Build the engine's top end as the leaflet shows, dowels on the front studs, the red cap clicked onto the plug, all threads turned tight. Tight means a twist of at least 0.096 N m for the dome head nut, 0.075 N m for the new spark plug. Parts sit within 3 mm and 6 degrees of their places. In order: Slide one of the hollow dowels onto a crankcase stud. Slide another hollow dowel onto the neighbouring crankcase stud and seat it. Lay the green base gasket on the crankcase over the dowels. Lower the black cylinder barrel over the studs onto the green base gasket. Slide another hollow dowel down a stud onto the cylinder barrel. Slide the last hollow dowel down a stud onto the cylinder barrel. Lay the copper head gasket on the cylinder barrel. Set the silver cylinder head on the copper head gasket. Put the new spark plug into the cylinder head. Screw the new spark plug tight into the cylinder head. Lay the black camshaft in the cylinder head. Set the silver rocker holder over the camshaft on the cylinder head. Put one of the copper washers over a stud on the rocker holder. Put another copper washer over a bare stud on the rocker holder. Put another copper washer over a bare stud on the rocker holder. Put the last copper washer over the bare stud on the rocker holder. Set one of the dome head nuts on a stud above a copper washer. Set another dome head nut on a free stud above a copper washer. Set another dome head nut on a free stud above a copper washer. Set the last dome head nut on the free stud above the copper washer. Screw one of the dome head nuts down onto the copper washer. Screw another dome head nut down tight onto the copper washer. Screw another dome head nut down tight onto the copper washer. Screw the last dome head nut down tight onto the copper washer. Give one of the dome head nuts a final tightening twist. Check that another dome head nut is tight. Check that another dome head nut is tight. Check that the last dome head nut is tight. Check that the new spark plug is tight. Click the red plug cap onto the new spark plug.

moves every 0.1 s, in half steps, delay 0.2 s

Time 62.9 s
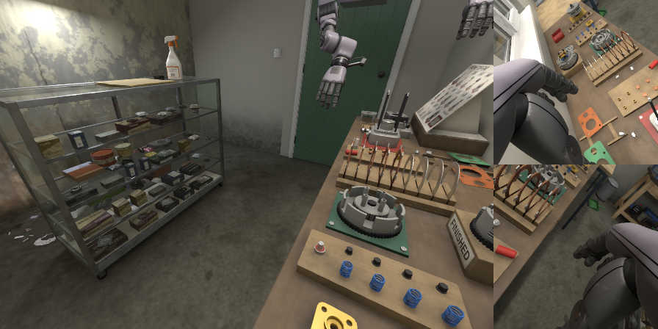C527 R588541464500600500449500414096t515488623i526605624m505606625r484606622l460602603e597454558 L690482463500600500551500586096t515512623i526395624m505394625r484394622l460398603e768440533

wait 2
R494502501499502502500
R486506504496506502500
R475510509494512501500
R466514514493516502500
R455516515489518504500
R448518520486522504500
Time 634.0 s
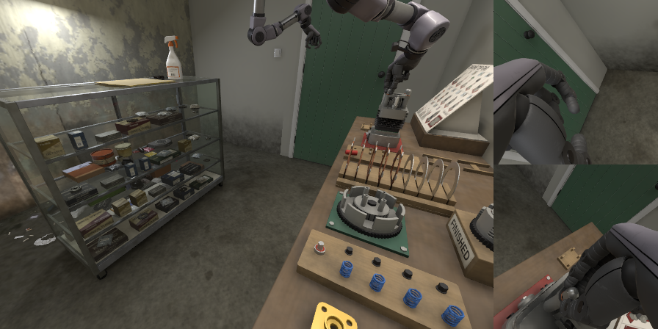C527 R643529468500600501519499598011t515531625i521558625m505556625r489540566l473538559e566459425 L605488634500600500406500467013t515473609i523434610m505457574r489460566l473463559e514472600

Rt501507498i500496499m500498498
Rt501512497i500494498m500497497r500500497l500500497
Rt501511497m500497497
R500500500500506500500t501511497i500494498m500495497r500500497
R500500500500514500500t502512496i499493498m500494497r500500497l500500498
R499500502500532500500t502513496l500500498
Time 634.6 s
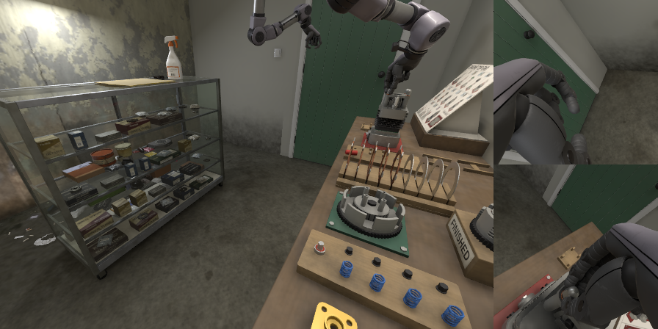C527 R643529468500600500519500598007t515534624i521558625m505554625r489540563l473538557e566459425 L605488634500600500406500467013t515473609i523434610m505457574r489460566l473463559e514472600

R499500502497554501500t502514496i499493498r500500497l500500498
R499500502498578499500m500495498r500501497l500501498
R499502502500598500500t502516495i499491497m500494498l500501498
R499502502500606500500t503518493i499490496m500493497r500501498l500501498
R498500504499612497500t503520493i499489496m500492496r500501498l500501498
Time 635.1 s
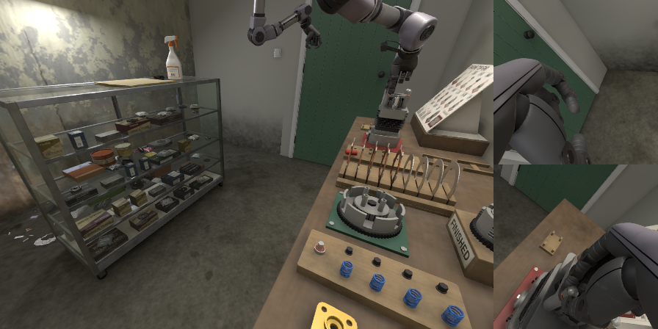C527 R643529468499600499556501583006t514534624i521558625m505553624r489540559l473538554e556460426 L606488634500600500406500467013t515473609i523434610m505457574r489460566l473463559e514472600

R500500504499612497500
R500502504498610499500r500501499l500501499
R502500505498612499500r500501499
R503500503498610499500
R503500503498612499500
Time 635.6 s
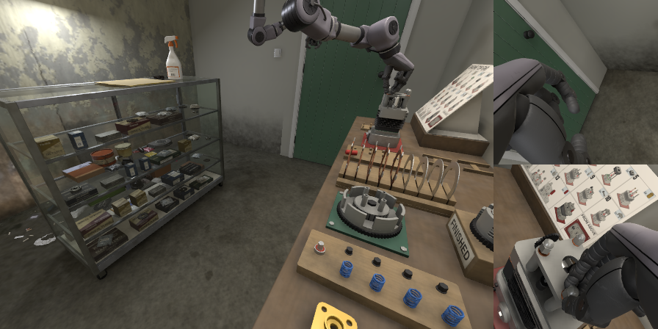C527 R643529467499600500600501495005t514535624i521557625m505553624r488542556l472540551e540470451 L605488634500600500406500467013t515473609i523434610m505457574r489460566l473463559e514472599

R505500504498612499500
R505500504497612501500
R505500504497612501500
R505500503498606499500
R505500503500590500500
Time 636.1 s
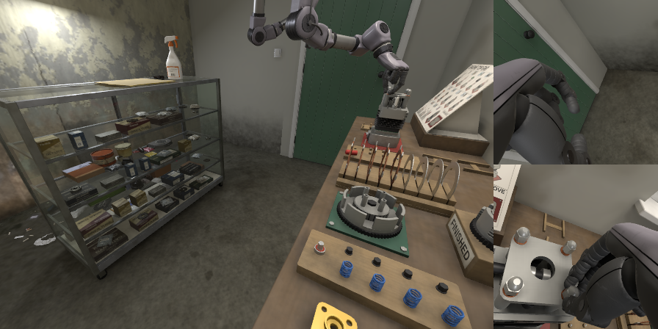C527 R643529467500600501548501412005t513535624i521557625m505553624r488543556l472540551e551475475 L605488634500600500406500467013t515473609i523434610m505457574r489460566l473463559e514472599

R505498503499562502500
R505498503499528502500t505520493m500493497
hold
hold
R506500501t504515495i499491497m500494497
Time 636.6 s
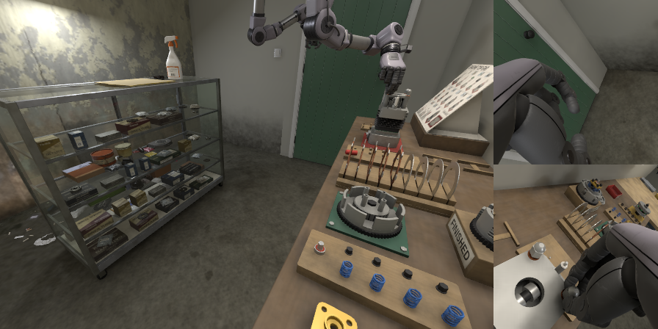C527 R643529468500600500481500402005t514535624i521557625m505553625r488543556l472540551e567474481 L605488634500600500406500467013t515473609i523434610m505457574r489460566l473463559e514472599

R506500501500498500500t501505499i500497499m500498499
R506500501500496500500t500499500i500501500m500501500
R506500501500494500500
R505500503502486501500i500501500m500501500
R504500502502474501500t501500500i500501500
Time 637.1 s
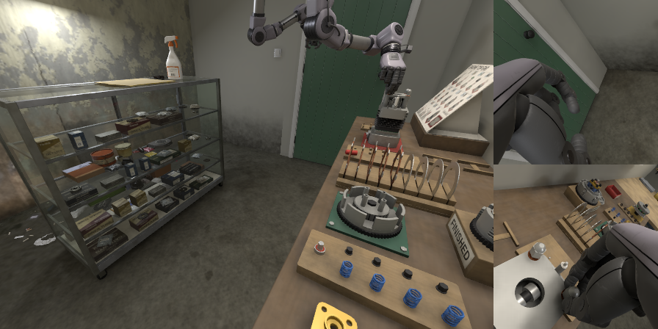C527 R643529467500600499484499401009t513533624i521559626m505556625r488543556l472540551e567474481 L605488634500600500406500467013t515473609i523434610m505457574r489460566l473463559e514472600

R502500501501452498500t500497500i500503500m500502500
R502500501501430498500t501493500i501506500m500508499r500499503l500499502
R501500503500408500500t501492500i501506500m500511499r500498506l500498505
R501500503500394500500t501496500m500511499r500497507l501498506
R496500498500384500500t501500500m500504500r500499506l500499505
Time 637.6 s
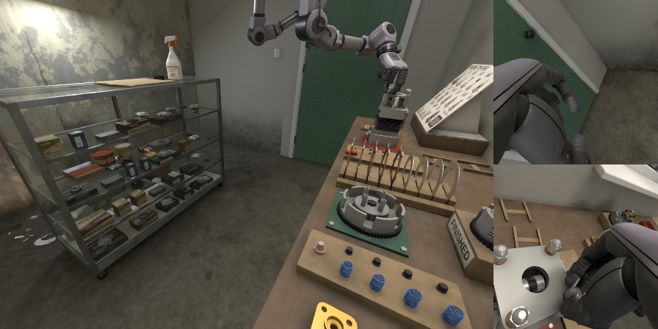C527 R644529468500600500526500403019t514529624i522564626m505561625r488542557l472539552e559475479 L605488634500600500406500467013t515473609i523434610m505457574r489460566l473463559e514472600

R496500498501382498500m500499501r500500504l500500503
R498500499503382499500r500500503l500500502
R498500499502386501500
R498500499503382499500
R498500499503384499500
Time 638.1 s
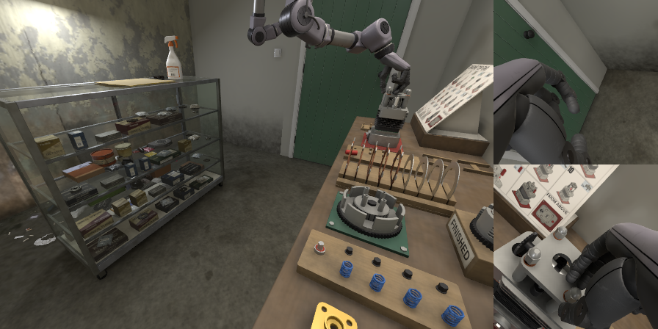C527 R643529468499600499599501487024t515527624i522566626m505566626r489540566l473538559e540471455 L605488634500600500406500467013t515473609i523434610m505457574r489460566l473463559e514472600

R499500497502382501500
R499500497502382501500
R499500497504382502500
R498500499503388503500
R498498499503402503500
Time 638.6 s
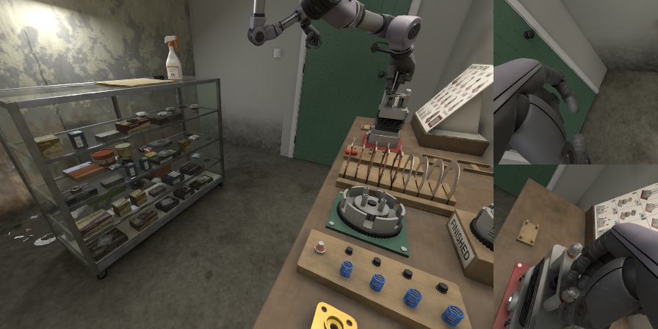C527 R643529468501600498566501575024t515527624i522566625m505566626r489540566l473538559e550462430 L605488634500600500406500467013t515473609i523434610m505457574r489460566l473463559e514472600

R498498499503420503500
R498498499501454503500
hold
hold
R500500500502500501500
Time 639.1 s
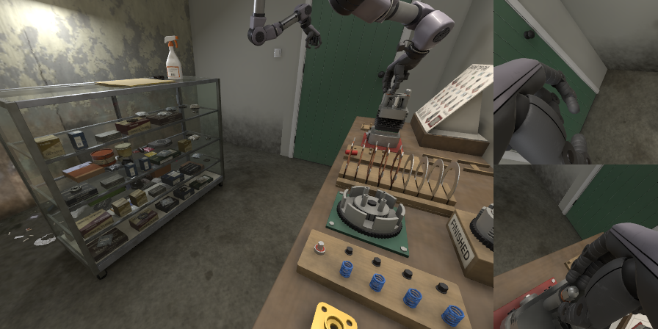C527 R643529468501600500503500600024t515527624i522566626m505566626r489540566l473538559e569460427 L606488634500600500406500467013t515473609i523434610m505457574r489460566l473463559e514472599

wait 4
R501500498
hold
hold
hold
R500500500500470500500
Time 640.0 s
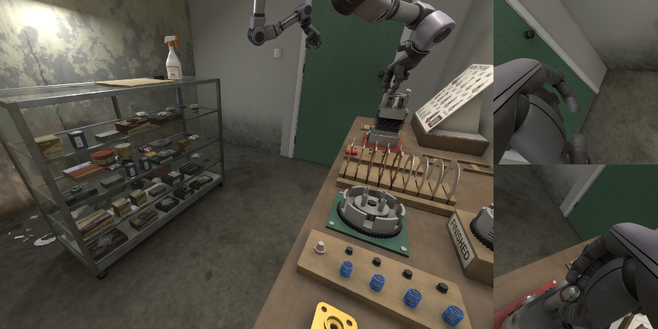C527 R643529467500600500503500600024t515527624i522566626m505566626r489540566l473538559e569460427 L605488634500600500406500467013t515473609i523434610m505457574r489460566l473463559e514472600

R500500500500444500500
R504498502500458500500
R500500500499484502500
hold
hold
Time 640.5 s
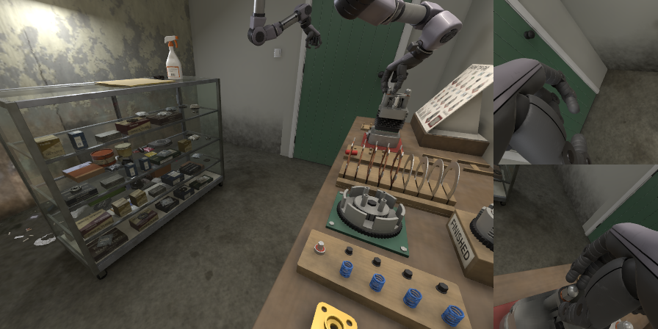C527 R643529467500600500476500597024t515527624i522566626m505566626r489540566l473538559e575462432 L605488634500600500406500467013t515473609i523434610m505457574r489460566l473463559e514472599

Rt500501500i500498500m500497500
Rt500505500i499494500m500494500
hold
Rt500505500i499494500m500494500
Rt500504500i499494500m500494500
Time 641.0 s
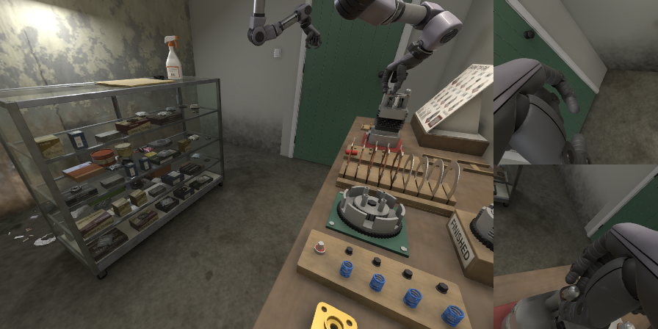C527 R643529467500600500476500597018t515530624i522563626m505562626r489540566l473538559e576462432 L605488634500600500406500467013t515473609i523434610m505457574r489460566l473463559e514472600

Rt500504500i500496500m500494500
Rt500504500i500499499m500494499
Rt500501500i500496499m500498499
Rt501509497i499492497m500496497r500500499l500500499
Rt501515494i499488496m500493496r500500497l500500497
R501500498500502500500t501516494
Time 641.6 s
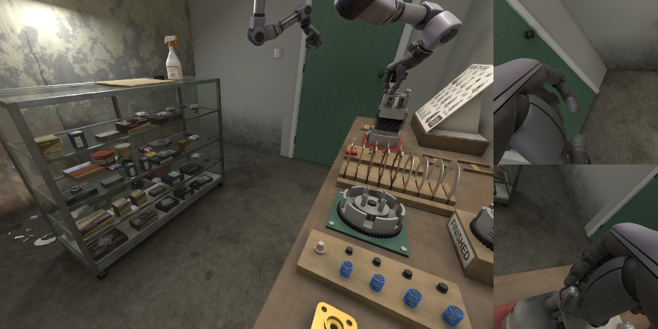C527 R643529467499600500476500597009t515534625i522559626m505556626r489540566l473538559e576462432 L605488634500600500406500467013t515473609i523434610m505457574r489460566l473463559e514472600

R501500498500510500500r500500497
R500500500498522499500t502515495i499489496r500500497l500500498
R500500500498544499500i499488496m500493497l500500498
R500500500500566500500t503517494r500500497l500500498
R500500500500588500500t503518494i499487496m500493497r500501497l500501498
